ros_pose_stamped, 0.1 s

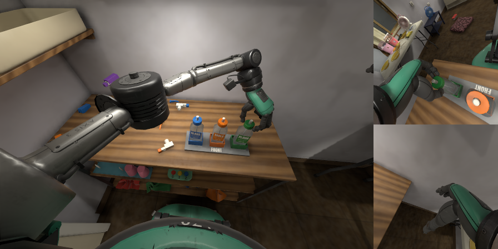R 490 -498 351, 0 0 -100, 99 -17 0, 96, tips 15 -12 123, 21 106 124, 4 106 125, -13 107 122, -28 104 102. L 450 -196 172, 0 0 -100, 66 75 0, 38, tips 16 -20 124, 24 -72 125, 6 -74 125, -10 -43 56, -22 -42 51. Base. Camera 127 8 545, 62 8 -78, 11 -99 -1
right_pose: {position: {x: 0.4895, y: -0.4982, z: 0.3510}, orientation: {x: -0.766, y: -0.643, z: 0.001, w: 0.001}}
right_gripper: {position: 0.0960}
right_thumb: {thumb_x: 0.0150, thumb_y: -0.0120, thumb_z: 0.1231}
right_index: {index_x: 0.0211, index_y: 0.1056, index_z: 0.1242}
right_middle: {middle_x: 0.0040, middle_y: 0.1063, middle_z: 0.1253}
right_ring: {ring_x: -0.0125, ring_y: 0.1067, ring_z: 0.1216}
right_little: {little_x: -0.0281, little_y: 0.1044, little_z: 0.1022}
left_pose: {position: {x: 0.4500, y: -0.1956, z: 0.1715}, orientation: {x: -0.353, y: -0.935, z: -0.002, w: 0.001}}
left_gripper: {position: 0.0384}
left_thumb: {thumb_x: 0.0158, thumb_y: -0.0196, thumb_z: 0.1244}
left_index: {index_x: 0.0237, index_y: -0.0722, index_z: 0.1255}
left_middle: {middle_x: 0.0061, middle_y: -0.0739, middle_z: 0.1254}
left_ring: {ring_x: -0.0100, ring_y: -0.0428, ring_z: 0.0560}
left_little: {little_x: -0.0221, little_y: -0.0420, little_z: 0.0509}
base: {forward: 0.0000, left: 0.0000, turn_left: 0.000}

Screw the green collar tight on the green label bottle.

right_thumb: {thumb_x: 0.0149, thumb_y: -0.0120, thumb_z: 0.1231}
left_pose: {position: {x: 0.4497, y: -0.1956, z: 0.1713}, orientation: {x: -0.354, y: -0.935, z: -0.002, w: 0.001}}
left_gripper: {position: 0.0399}
left_thumb: {thumb_x: 0.0148, thumb_y: -0.0196, thumb_z: 0.1244}
left_index: {index_x: 0.0237, index_y: -0.0740, index_z: 0.1255}
left_middle: {middle_x: 0.0061, middle_y: -0.0745, middle_z: 0.1254}
left_ring: {ring_x: -0.0100, ring_y: -0.0410, ring_z: 0.0598}
left_little: {little_x: -0.0211, little_y: -0.0390, little_z: 0.0559}
